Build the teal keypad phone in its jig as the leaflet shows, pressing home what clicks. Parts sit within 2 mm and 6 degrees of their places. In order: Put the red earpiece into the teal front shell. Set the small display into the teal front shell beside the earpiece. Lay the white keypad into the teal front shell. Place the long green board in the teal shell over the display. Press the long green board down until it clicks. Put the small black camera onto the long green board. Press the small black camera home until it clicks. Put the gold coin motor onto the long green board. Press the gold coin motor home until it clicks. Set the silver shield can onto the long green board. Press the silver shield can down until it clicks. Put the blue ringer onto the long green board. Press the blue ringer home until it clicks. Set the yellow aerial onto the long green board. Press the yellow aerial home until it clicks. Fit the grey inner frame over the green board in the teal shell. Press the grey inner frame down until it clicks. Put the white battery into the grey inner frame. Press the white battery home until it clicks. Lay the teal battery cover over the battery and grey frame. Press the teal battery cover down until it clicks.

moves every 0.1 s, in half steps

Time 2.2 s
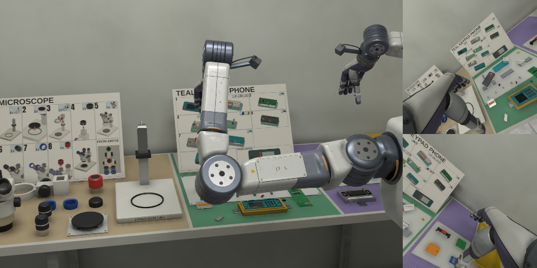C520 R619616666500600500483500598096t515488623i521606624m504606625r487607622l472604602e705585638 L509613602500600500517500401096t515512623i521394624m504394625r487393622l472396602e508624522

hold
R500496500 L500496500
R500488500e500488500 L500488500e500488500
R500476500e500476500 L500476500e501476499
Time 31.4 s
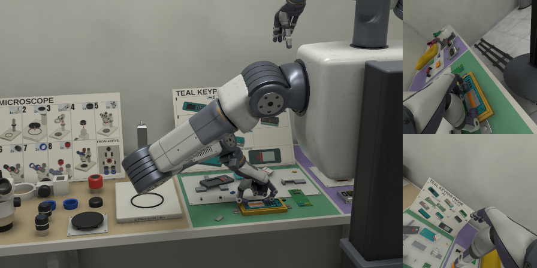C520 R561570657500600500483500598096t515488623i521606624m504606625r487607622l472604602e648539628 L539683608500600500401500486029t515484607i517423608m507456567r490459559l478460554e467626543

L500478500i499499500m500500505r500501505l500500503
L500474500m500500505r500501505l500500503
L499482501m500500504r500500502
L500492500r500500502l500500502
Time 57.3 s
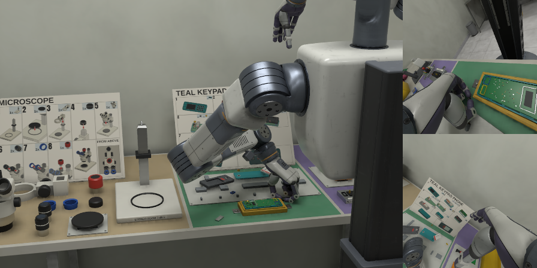C520 R561570657500600500483500598096t515488623i521606624m504606625r487607622l472604602e648539628 L562689622500600500413500549000t517465606i519444607m507456572r490460565l479461558e492634576

Lm500500497l501500497
Lm500500497r500500497
Li500502499r500499498l500499498
L500496500
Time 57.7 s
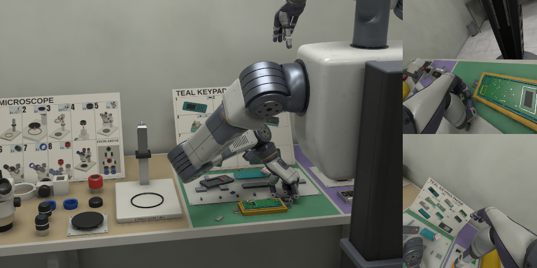C520 R561570657500600500483500598096t515488623i521606624m504606625r487607622l472604602e648539628 L562689622500600500413500549000t517465606i519445608m507456569r491459561l479460555e492634576

L500488500
L494474497500494500500
L483458491499482501500
L466454482499470501500
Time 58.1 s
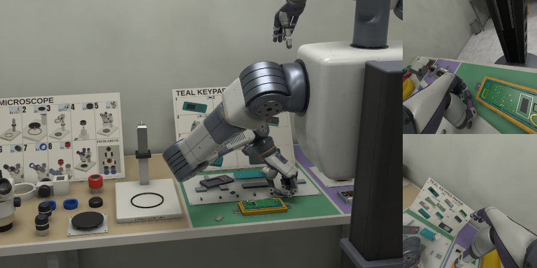C520 R562570657500600500483500598096t515488623i521606624m504606625r487607622l472604602e648539628 L560682621499600499409500542000t517465606i519445608m507456569r491459561l479460555e488633575

L447462471497462500500
L433476459497456500500
L426482457494454500500
L426490457494454500500
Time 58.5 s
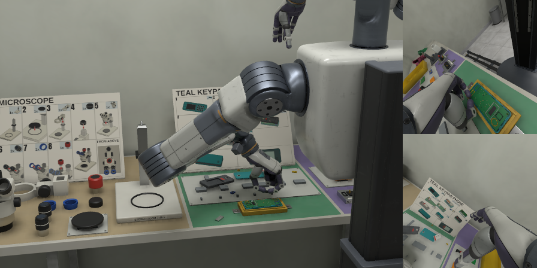C520 R561570657500600500483500598096t515488623i521606624m504606625r487607622l472604602e648539628 L548678614500600497401500516000t517465606i519445607m507456569r491459561l479460555e474630560

L426494457494454500500
L436502462497456500500
L452508474497462500500
L472512485497474500500
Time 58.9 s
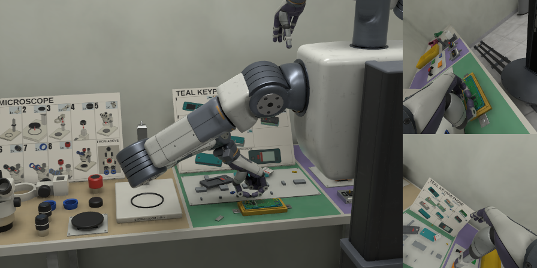C520 R561570656500600500483500598096t515488623i521606624m504606625r487607622l472604602e648539628 L535678606501600494402500482000t517465606i519445607m507456569r491459561l479460555e464622543

hold
L497502500500496500500
hold
hold
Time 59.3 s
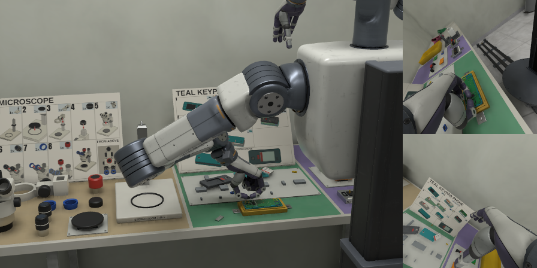C520 R561570657500600500483500598096t515488623i521606624m504606625r487607622l472604602e648539628 L534678606502600494402500479000t517465606i519445607m507456569r491459561l479460555e463621541

hold
L501514499503502500500
L503526500506504500500
L503526500
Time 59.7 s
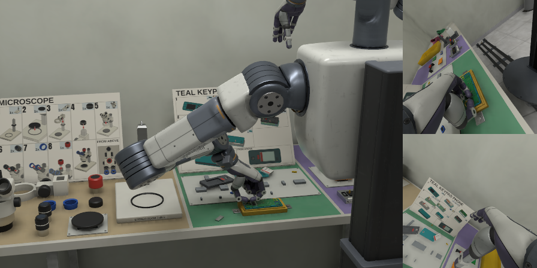C520 R561570657500600500483500598096t515488623i521606624m504606625r487607622l472604602e648539628 L534682606502600496402501481000t517465606i519445607m507456569r491459561l479460555e463622540

L501516501
L500506500501500501500
hold
hold
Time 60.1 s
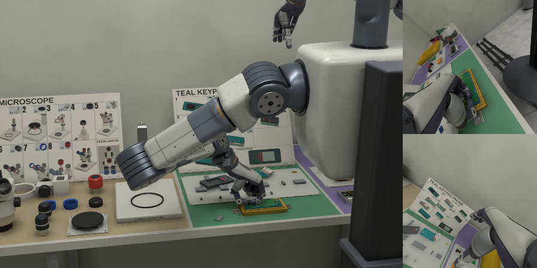C520 R561570657500600500483500598096t515488623i521606624m504606625r487607622l472604602e648539628 L534683606501600497402500481000t517465606i519445607m507456569r491459561l479460555e464623540

L500500500
hold
Lt500499500i500501500
L500498500t500501500i500499500
Lt500504501i500497500
L500496500t500504500i500496500
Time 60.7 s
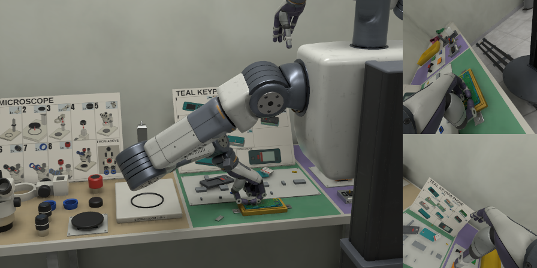C520 R561570657500600500483500598096t515488623i521606624m504606625r487607622l472604602e648539628 L534683606501600497402500481001t517466606i519444607m507456569r491459561l479460555e464623540

L500490500t500501500i499495500m500500502r500500502l500500502
L499486501m500500504l500501503
L499484504m500500504r500501503
L498486507503500500500r499500502l500501502
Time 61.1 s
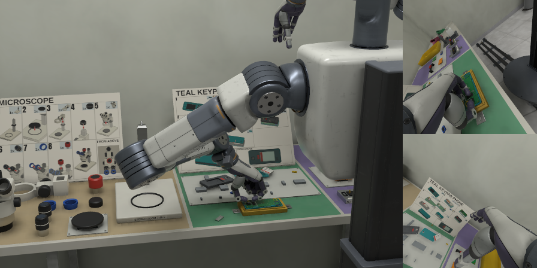C520 R561570657500600500483500598096t515488623i521606624m504606625r487607622l472604602e648539628 L534680606501600497402500481004t517467606i518439608m507456572r491459563l479460558e463622540

L497490511504500501500m499500502r499500502
L497496514504500501500r500500502l500500501
L498498510
Lm500500501r500500501
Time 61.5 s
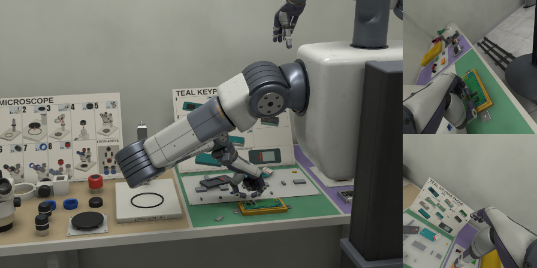C520 R561570657500600500483500598096t515488623i521606624m504606625r487607622l472604602e648539628 L534679609500600500402500481005t517467606i518439608m506456574r490460566l478461559e463622541

hold
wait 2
L500504494t500495500i500505500
L502506490
L502510490501500501500
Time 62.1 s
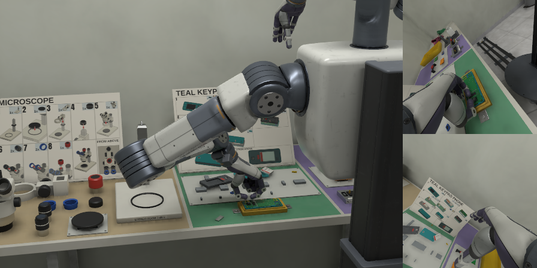C520 R561570657500600500483500598096t515488623i521606624m504606625r487607622l472604602e648539628 L534680608500600500402500481000t517463606i518443608m506456574r490460566l478461559e463622540

L503512494501498501500i500505500
L500516497500492500500i500505500
L499520499500484500500t500499500i501505500
L496520499500484500500t500498500
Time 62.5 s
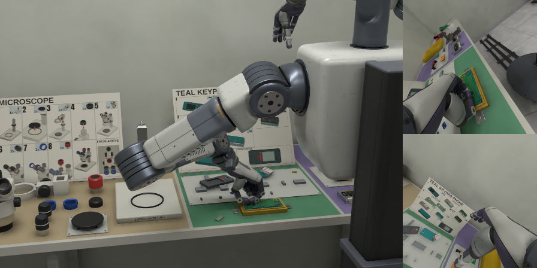C520 R561570657500600500483500598096t515488623i521606624m504606625r487607622l472604602e648539628 L534682607500600500404500473000t517461606i519448607m506456574r490460566l478461559e463622539

L494522497500488500500t500497500
L493526498500490500500
L492530500499490501500
L492530500
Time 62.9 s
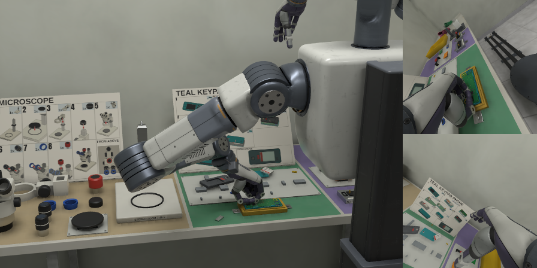C520 R562570656500600500483500598096t515488623i521606624m504606625r487607622l472604602e648539628 L534683607500600501406501466000t517460604i520448605m506456574r490460566l478461559e463622537

hold
Lt501503502i499498502
Lt501498500i500503500m500500498r500500499l501500499
L493524498499502501500t501495499i500505499r500500498l501500498
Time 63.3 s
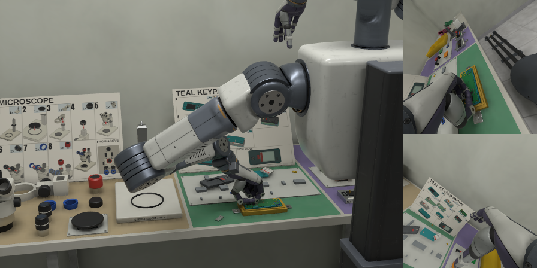C520 R562570656500600500483500598096t515488623i521606624m504606625r487607622l472604602e648539628 L534683607500600501406501466000t517460602i520448604m506456574r490460566l479461559e463622537

L497504497499516501500t501498501i500501501l500500499
L501482501499528501500t501504503i499494503m500500501r500500501l500500501
L501466518504522501500t500509503i498490503
L499456540511504503500i498490502
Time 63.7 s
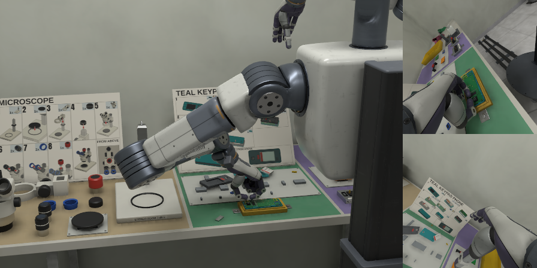C520 R561570657500600500483500598096t515488623i521606624m504606625r487607622l472604602e648539628 L533679610499600503402500479001t518465606i518441607m506456574r490460566l479461559e463622540

L499466568514494503500t500506501
L497482595514492503500
L495492613514492503500
L493498617514492503500
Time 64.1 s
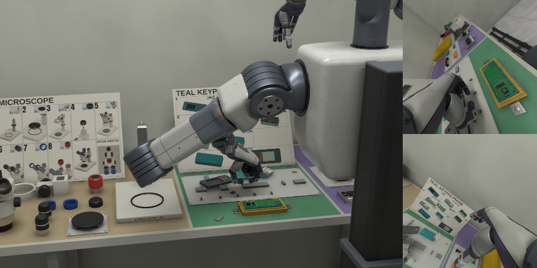C520 R561570656500600500483500598096t515488623i521606624m504606625r487607622l472604602e648539628 L533675627497599511403500474007t518469606i518437608m506456574r490460566l479461559e467625549

L495500613515492505500
L495502610515492505500
L496502612515492505500
L495506613515492505500
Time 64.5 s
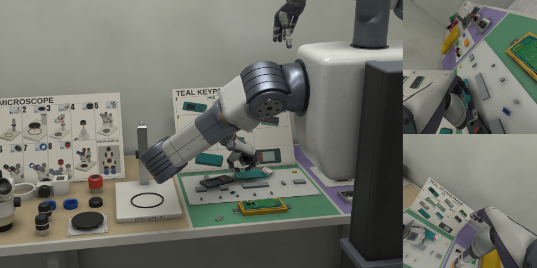C520 R561570656500600500483500598096t515488623i521606624m504606625r487607622l472604602e648539628 L532675653493597522405500468007t518469606i518437608m506456574r490460566l479461559e475629563

L496508614514492506500
L496508612514492506500
L497508600515492507500
L497510586517492506500
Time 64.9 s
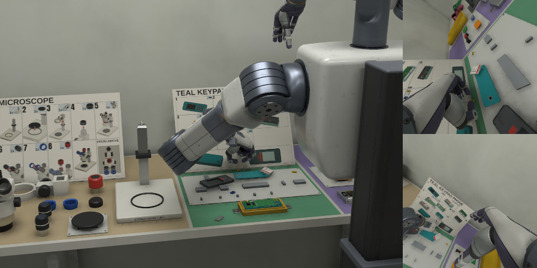C520 R561570657500600500483500598096t515488623i521606624m504606625r487607622l472604602e648539628 L531677676487594530407500463007t518469606i518437608m506456574r490460566l479461559e485629577

L496514562517492506500
L498514541514492506500
L500510520
L498504507504498501500
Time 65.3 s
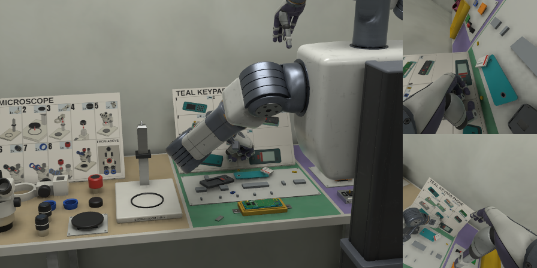C520 R561570657500600500483500598096t515488623i521606624m504606625r487607622l472604602e648539628 L530679684483592537409500459007t518469606i518437608m506456574r490460566l479461559e490629581

hold
L499500499
hold
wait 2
L501518496
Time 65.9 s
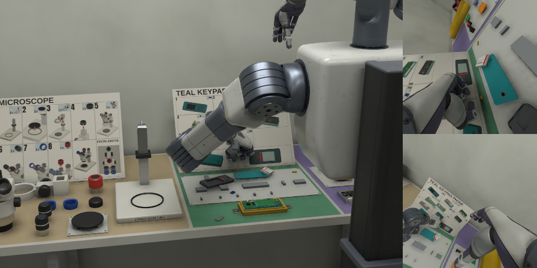C520 R561570657500600500483500598096t515488623i521606624m504606625r487607622l472604602e648539628 L530679683483591537409500459007t518469606i518437608m506456574r490460566l479461559e490630581

L504532493
L504538493
L503532497
L501528499
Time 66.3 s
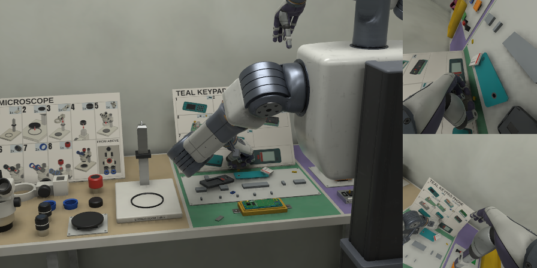C520 R561570657500600500483500598096t515488623i521606624m504606625r487607622l472604602e648539628 L531686682483591537409500459007t518469606i518437608m506456574r490460566l479461559e492632580

L501518499
L500510500
hold
hold
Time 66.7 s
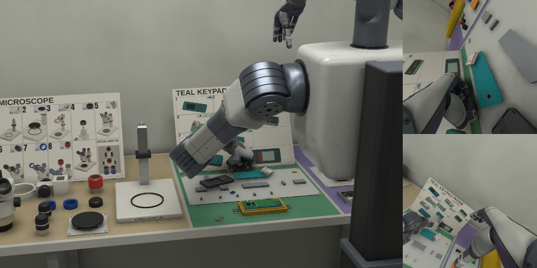C520 R561570657500600500483500598096t515488623i521606624m504606625r487607622l472604602e648539628 L531688682483591537409500459007t518469606i518438607m506456574r490460566l479461559e493632580

hold
Lt500495501i501504501
hold
Lt500496500
Lt500498500i500505500
